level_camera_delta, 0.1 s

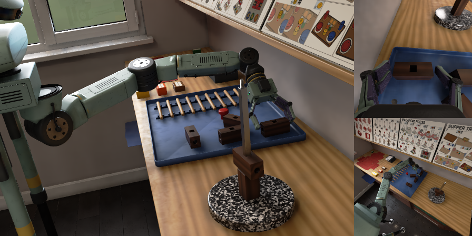R 238 527 1094, 17 64 -75, -97 0 -22, 102. Base. Camera 564, -5 39 92, 99 13 0

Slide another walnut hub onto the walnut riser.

R500500500500500500470 B500500500
